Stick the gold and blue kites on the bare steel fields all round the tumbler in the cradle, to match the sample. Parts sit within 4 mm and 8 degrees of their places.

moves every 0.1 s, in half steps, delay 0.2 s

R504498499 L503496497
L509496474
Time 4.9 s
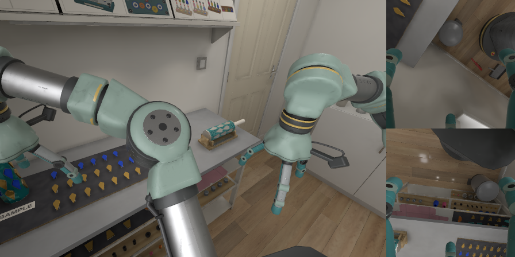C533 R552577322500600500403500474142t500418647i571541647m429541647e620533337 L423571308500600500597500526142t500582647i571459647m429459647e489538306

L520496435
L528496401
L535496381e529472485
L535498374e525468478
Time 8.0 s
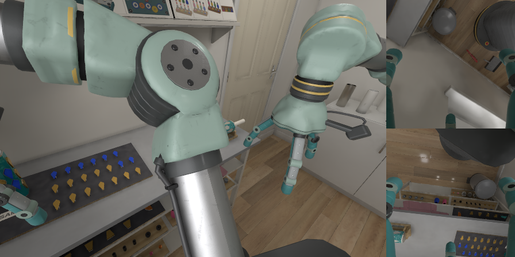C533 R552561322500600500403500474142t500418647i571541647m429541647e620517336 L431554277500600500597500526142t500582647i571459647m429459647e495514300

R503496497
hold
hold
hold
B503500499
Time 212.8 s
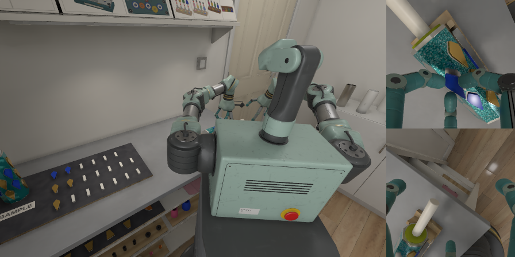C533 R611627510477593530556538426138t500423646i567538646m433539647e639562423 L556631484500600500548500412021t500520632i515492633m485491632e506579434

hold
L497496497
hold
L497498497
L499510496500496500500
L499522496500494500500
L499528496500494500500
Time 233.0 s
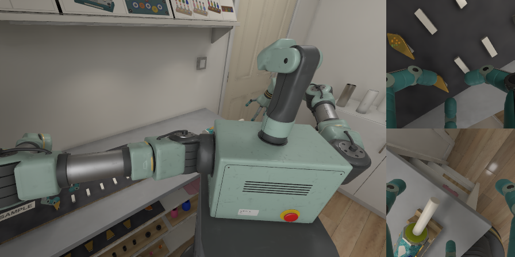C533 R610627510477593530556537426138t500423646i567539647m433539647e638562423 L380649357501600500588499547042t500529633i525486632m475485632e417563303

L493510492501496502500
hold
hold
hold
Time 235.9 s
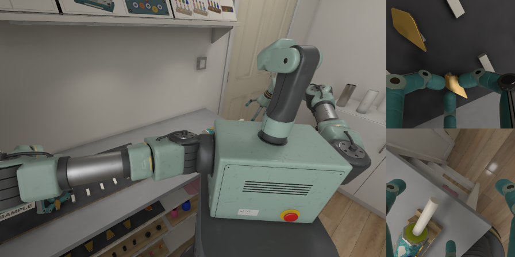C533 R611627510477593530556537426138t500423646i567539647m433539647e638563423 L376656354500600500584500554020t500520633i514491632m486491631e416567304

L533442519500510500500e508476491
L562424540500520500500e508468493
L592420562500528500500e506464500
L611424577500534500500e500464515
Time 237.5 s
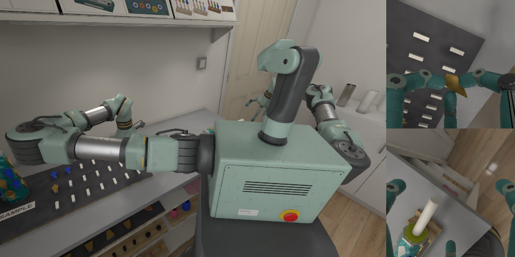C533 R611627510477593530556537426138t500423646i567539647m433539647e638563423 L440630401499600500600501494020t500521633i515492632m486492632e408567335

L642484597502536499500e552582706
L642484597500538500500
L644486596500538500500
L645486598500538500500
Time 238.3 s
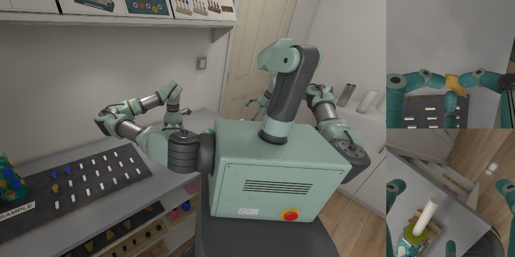C533 R611627510477593530556537426138t500423646i567539647m433539647e639562423 L485626434500600499589499454020t500521633i515492632m486492633e425587396

L642496597502536499500
L642498597502538499500
L640500597502538499500
L640502597502538499500t500493495i497504498m501505498e653486570
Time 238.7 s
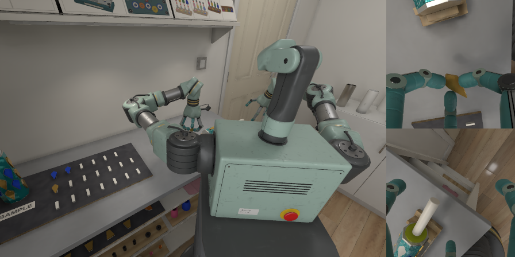C533 R611627510477593530556537426138t500423646i567539647m433539647e639562423 L508625450500600499577500437020t500521633i515492632m486492633e445583417

L640506597502536499500e660490560
L640510597502536499500
L630518590502534499500
L612526579502532499500
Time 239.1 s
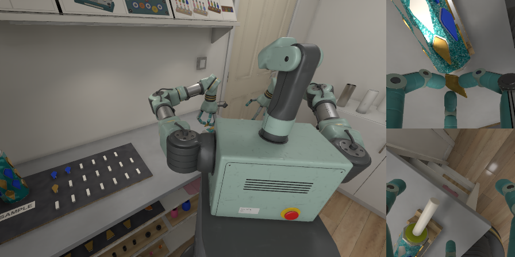C533 R611627510477593530556538426138t500423646i567539647m433539647e639561423 L531626467500600499562499422021t500521633i515492633m485492633e469580429

L582526557504524499500
L545518532504516499500
hold
hold
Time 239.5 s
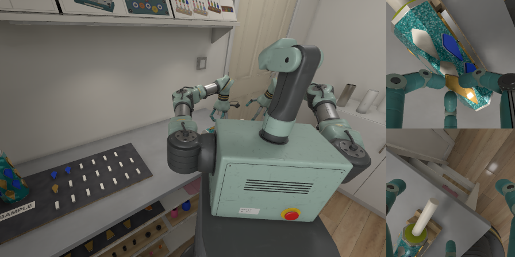C533 R611627510477593530556538426138t500423646i567539647m433539647e639562423 L549630479499600499549500413021t500521633i515492633m485492633e493578434

hold
hold
hold
hold
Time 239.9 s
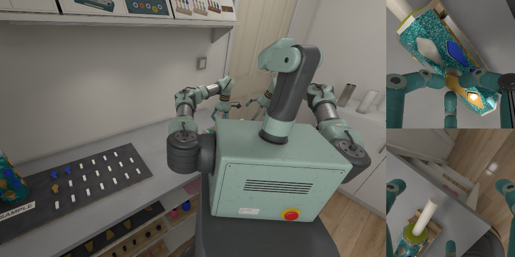C533 R611627510477593530556538426138t500423646i567539647m433539647e639562423 L550631480500600500547500412021t500521633i515492633m485492633e496579434

L497498497
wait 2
L496510495499496498500
L496522493
L496530493
L496528495500498500500
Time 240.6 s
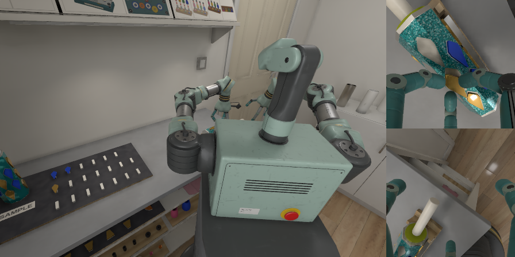C533 R611627510477593530556538426138t500423646i567539647m433539647e639562423 L550632480500600500547500412021t500521633i515492633m485492633e496579434

L499518496500498500500
hold
hold
hold
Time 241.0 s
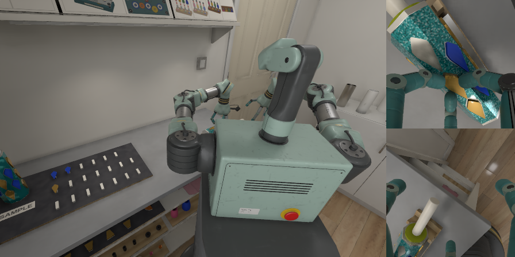C533 R611627510477593530556538426138t500423646i567539647m433539647e639562423 L549635480500600500549500413021t500521632i515492633m485491633e495582434

L498504499t500495498i498504498m502504498
L498502499t500498499i499501499m501501499
L498500499t500501500i501500500m499500500
L498496499t500502500i502499500m498499500
L498488499t500504500i503498500m497498500
L494478495t500505500i505497500m496497500
L479470486500496500500t500508501i509494500m491495500
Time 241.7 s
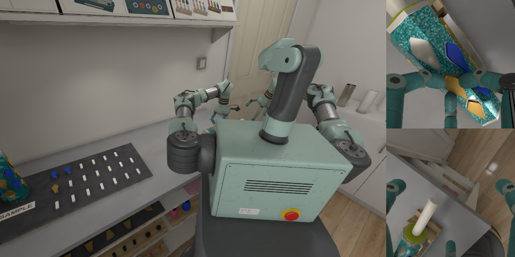C533 R611627510477593530556538426138t500423646i567539647m433539647e639562423 L549636480500600500549500413022t500521631i515492633m484491632e495582434

L458466471500492500500t500505501e453494498
L420470451500482500500e407502491
L386474434500474500500e370510479
L358480420500468500500m499499500e345514466
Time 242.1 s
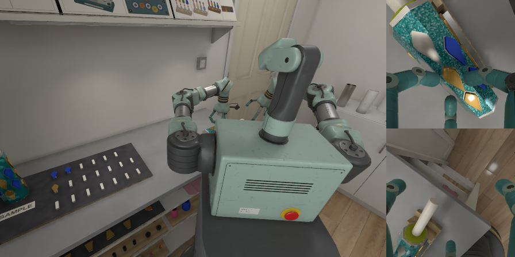C533 R611627510477593530556538426138t500423646i567539647m433539647e639562423 L547632478500600500550500414039t500529632i523487633m477487632e492580434

L345486411500464500500e339518451
L342492406498462501500e341520438
L340494407498460501500e345520424
L340496407498460501500
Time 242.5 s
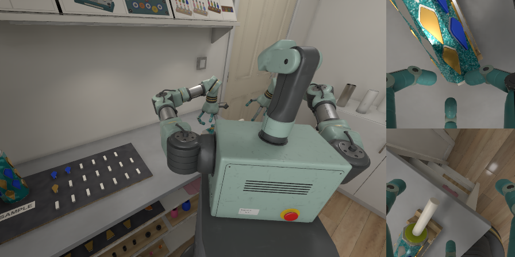C533 R611627510477593530556538426138t500423646i567539647m433539647e639562423 L527629467500600501563500423043t500529632i525485633m474485633e468582429

L340498407498460501500
L342500406498460501500
L342504406498460501500
L342504406498462501500e384504368
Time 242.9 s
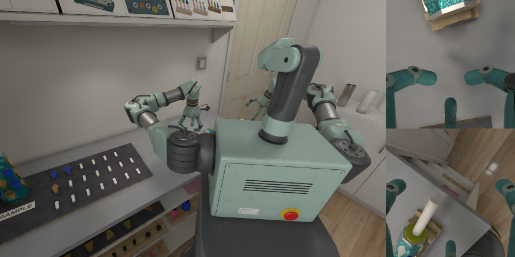C533 R611627510477593530556538426138t500423646i567539647m433539647e639562423 L502628453501600501579500438043t500529632i525485633m474485633e443585415

L342506408498462501500
L344506407498462501500
L344506407498462501500
L344508407498460501500
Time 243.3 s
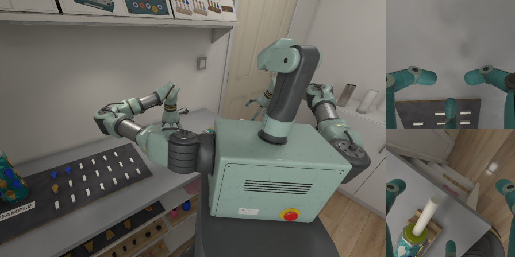C533 R611627510477593530556537426138t500423646i567539647m433539647e639562423 L476630438501600501590500457043t500529632i525485633m474485633e422585393

L344508407501460502500
L344510407501462502500
L344510407501462502500
L344514407500462500500
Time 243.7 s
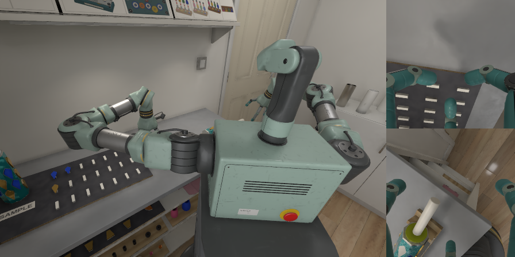C533 R610627510477593530556538426138t500423646i567539647m433539647e639562423 L450632423501600500597499478043t500529632i525485633m474485633e410581365

L345516409500460500500
L345518409500460500500
L345520409501462502500e512466409
L344522407501462502500e513476425
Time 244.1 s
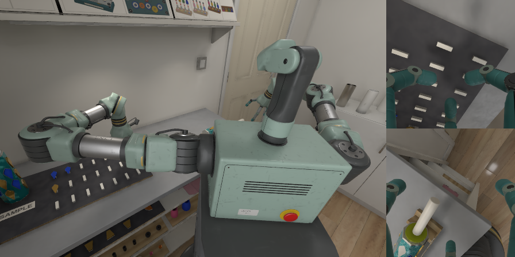C533 R611627510477593530556538426138t500423646i567539647m433539647e639562423 L425634408501600500600499499043t500529632i525485633m474485633e407570340

L346524407501462502500e511488440
L346530407499460502500e509494455
L347534409499460502500e505502475
L349544410499462502500e500510494
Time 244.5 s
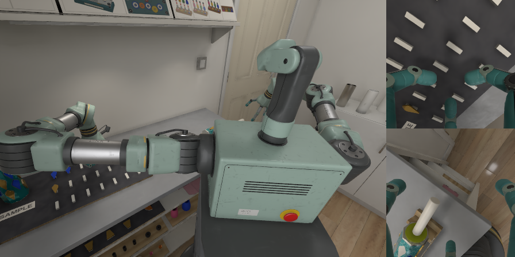C533 R611627510477593530556537426138t500423646i567539647m433539647e639562423 L400638394501600500598499521043t500529632i525485633m474485633e409565325

L355552415501462502500e496522507
L377564427501466502500e493532519
L405568443501470502500
L443552463499480502500
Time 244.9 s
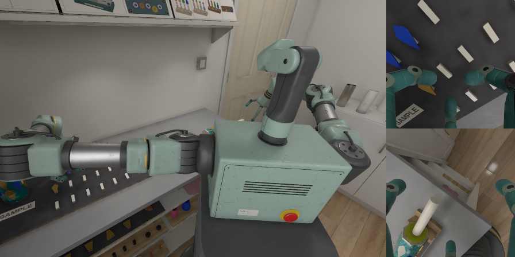C533 R611627510477593530556537426138t500423646i567539647m433539647e639563423 L375645379501600500591499542043t500529632i525485633m474485633e410566322

L471528482
hold
hold
hold
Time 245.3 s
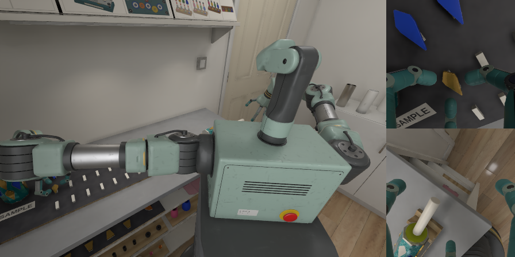C533 R610627510477593530556537426138t500423646i567539647m433539647e639563423 L362655372501600500585500553043t500529632i525485633m474485633e409570325

hold
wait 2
L506498498
hold
L506496498
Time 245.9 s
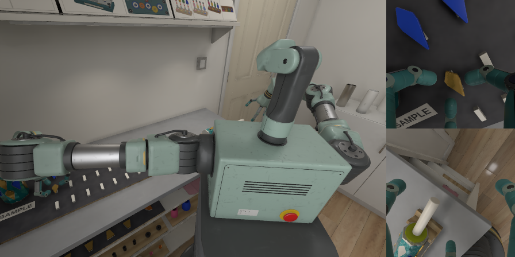C533 R610627510477593530556537426138t500423646i567539647m433539647e639563423 L362655372500600500584500554043t500529632i525485633m474485633e409570326

hold
hold
hold
L501502498502500499500t500495500i496502500m504502500
L501506498502498499500t500494500i496503500
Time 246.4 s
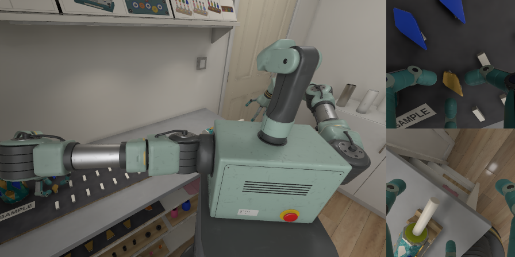C533 R611627510477593530556537426138t500423646i567539647m433539647e639563423 L363655372500600500584500554043t500529632i525485633m474485633e409570325

L501506498i496503500m504502500
Lt500497500i496503500m504503500
Lt500498500i495502500m504503500
Lt500498500i495502500m504503500
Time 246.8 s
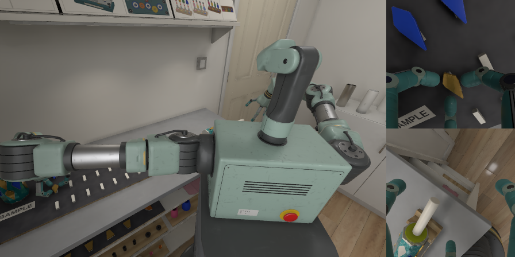C533 R611627510477593530556537426138t500423646i567539647m433539647e639563423 L363656372500600500584499554034t500524632i522488633m478487633e409571325

Lt500497500i495502500m504502500
Lt500497500i496503500m504502500
Lt500496500i496503500m504502500
Lt500496500i500501499m500500499
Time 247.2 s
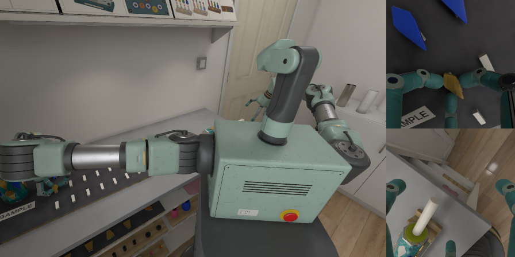C533 R611627510477593530556537426138t500423646i567539647m433539647e639563423 L362657372500600500584500555024t500521633i516490633m483490633e409571325

Lt500499500m499500499
Lt500499499i496503497m503503498
Lt500498498i492505496m507505497
Lt500496497i492505496m508505496
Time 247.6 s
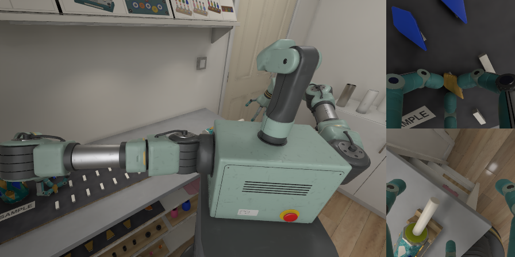C533 R611627510477593530556537426138t500423646i567539647m433539647e639563423 L362656372500600500584499555022t500519633i516490633m483490632e409571325

Lm506503497
Li496504497m503502498
Lt500496497i497504498m501502499
hold
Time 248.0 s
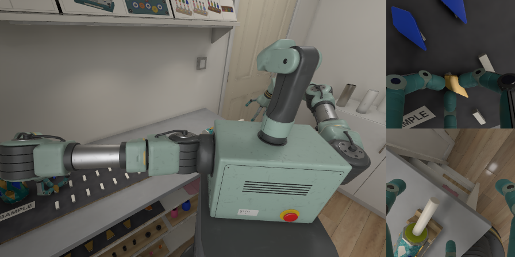C533 R611627510477593530556537426138t500423646i567539647m433539647e639563423 L363656372500600500584499555019t500521633i513491632m487491632e409571325

Lt500495497i498505498m500503499
L501496498
hold
hold
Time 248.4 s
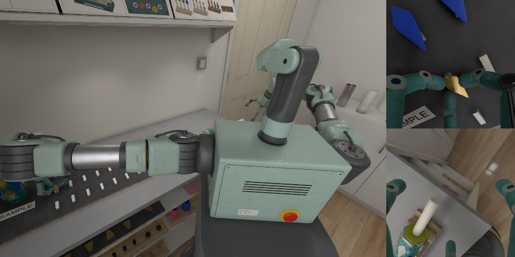C533 R611627510477593530556537426138t500423646i567539647m433539647e639563423 L362657372500600500584500555019t500521633i513491633m487491632e409571325

L509476501501504502500
L521452508501508502500
L552430526500516500500
L582420544500522500500t500495496i499505498
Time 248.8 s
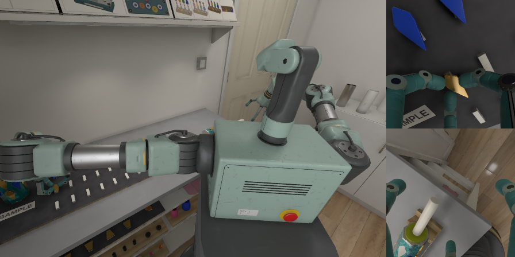C533 R610627510477593530556537426138t500423646i567539647m433539647e639563423 L363655372500600500584500554020t500521633i513491633m487491632e409570325

L614424564500528500500e506474486
L629432574500532500500e503482497
L639442579500534500500t500494496i497505497m501504499e499490511
L643450580500534500500t500493496i497506497e494498529
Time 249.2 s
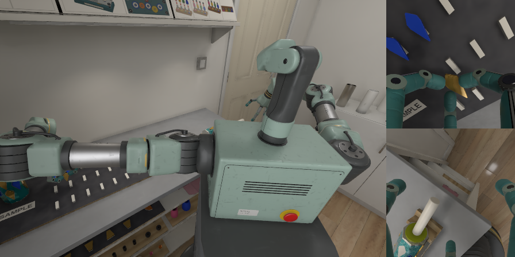C533 R611627510477593530556537426138t500423646i567539647m433539647e639563423 L376644380500600500590500543020t500521632i514491633m486491632e410565321

L648458580499534498500
L650462582499534498500i496506497
L650466582499536498500t500494497i497505498m501504499
L650470582500536500500t500495497i498504498m500503499
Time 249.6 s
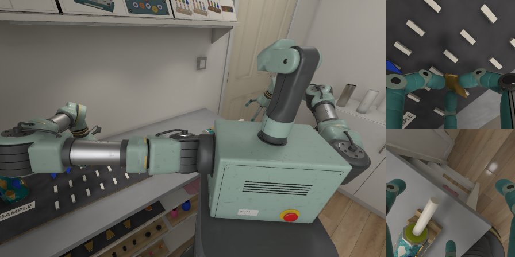C533 R611627510477593530556537426138t500423646i567539647m433539647e639563423 L399636394500600500597500525020t500521632i514491633m486492632e410564324

L650474582502536499500
L651476584502534499500
L651478584501534498500t500494497
L651480584499534498500
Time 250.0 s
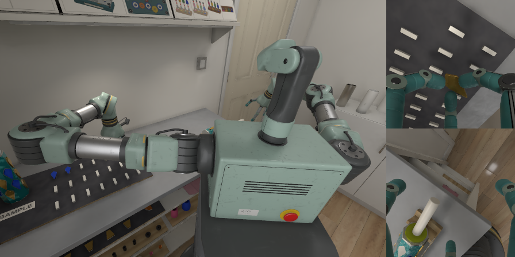C533 R611627510477593530556537426138t500423646i567539647m433539647e639562423 L423631408499600500600501505020t500521632i514491633m485492633e408567336

L650480582500534500500e529574669
L651482584500534500500e545562675
L653482583500534500500
L653484583500534500500
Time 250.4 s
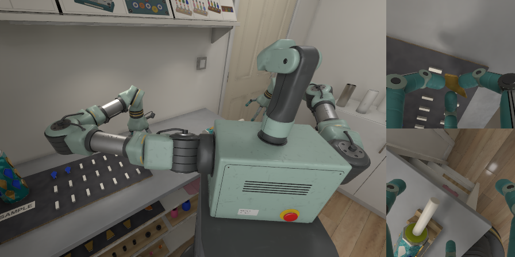C533 R610627510477593530556537426138t500423646i567539647m433539647e639562423 L447629422500600500599500486021t500520632i515491633m485492633e408579359

L653484583502536499500
L651486584502536499500
L651488584502534499500
L653490583500534500500
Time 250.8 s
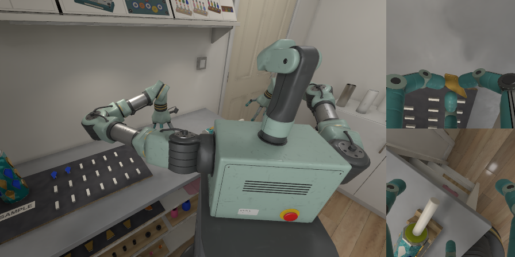C533 R611627510477593530556537426138t500423646i567539647m433539647e639562423 L471627436500600500594500467021t500520632i515491633m485492633e419585387

L653492583502534499500
L653492583502536499500
L651494584502536499500
L651496584502534499500i497505497m503504498
